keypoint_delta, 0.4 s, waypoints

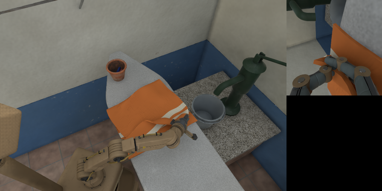R 188 870 474, 43 56 71, -39 82 -41, 0, tips 0 3 115, 10 -7 116, -10 13 124. Camera 1791, -2 82 58, 100 3 0

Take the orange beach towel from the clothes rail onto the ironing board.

R500500500522455522479545477t500456507i500545506m500510499
